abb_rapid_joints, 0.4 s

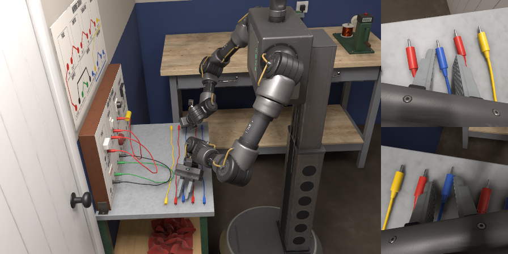R joints 39 26 -103 93 47 -111 -75, 428 -281 18, 29 -64 -71, -91 -41 -1, 27. L joints 28 24 -75 93 -1 -110 -50, 437 251 18, 29 65 -71, 91 -41 0, 27. Torso joints 877. Base. Camera 357 1449 1128, 2 -84 -54, -100 0 -5
T_ROB_R: MoveAbsJ [38.7,26.4,-103.0,93.2,46.9,-111.2,-74.7], vmax, fine, tool0;
T_ROB_R: g_MoveTo 26.6;
T_ROB_L: MoveAbsJ [27.6,23.7,-74.7,92.7,-1.2,-110.0,-49.5], vmax, fine, tool0;
T_ROB_L: g_MoveTo 26.7;
Set_torso [877.2];
Set_base [0.0,0.0,0.0];

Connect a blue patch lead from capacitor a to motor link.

T_ROB_R: MoveAbsJ [38.0,26.2,-102.1,92.1,46.9,-110.5,-75.4], vmax, fine, tool0;
T_ROB_L: MoveAbsJ [27.5,23.6,-74.8,92.0,-1.2,-109.2,-49.4], vmax, fine, tool0;
